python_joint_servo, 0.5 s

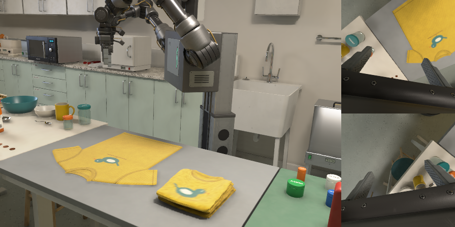R joints -19 126 13 112 -67 28 128, 408 -512 1083, 0 0 -100, 0 100 0, 110. L joints 147 -13 -130 93 -29 52 -154, 456 -54 1153, 0 0 -100, 0 100 0, 110. Torso joints 733. Base. Camera 542 1487 1318, -25 -93 -27, -97 25 3
right.servo_j([-0.333, 2.204, 0.233, 1.956, -1.175, 0.484, 2.237])
right.gripper.move(0.110)
left.servo_j([2.559, -0.229, -2.270, 1.624, -0.504, 0.904, -2.696])
left.gripper.move(0.110)
torso.move(0.733)
base.move(0.000, 0.000, 0.000)

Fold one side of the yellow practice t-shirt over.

left.servo_j([2.491, -0.186, -2.255, 1.584, -0.558, 0.861, -2.494])
